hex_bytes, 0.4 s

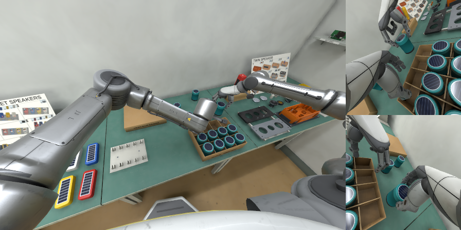R 300 497 530, 1 100 1, -87 0 48, 50, tips 13 17 134, 25 82 136, 7 83 136, -11 46 60. L 186 528 419, 0 100 1, -39 0 -92, 68, tips 12 -8 134, 26 -92 136, 7 -92 136, -11 -44 67. Base. Camera 652, 0 74 67, 100 0 0

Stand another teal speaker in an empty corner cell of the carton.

99D5778527F3801792A968008008008008008008008008008008008003F75E37E87F47F785458E8008008008008008008008008008007FA81D800800800
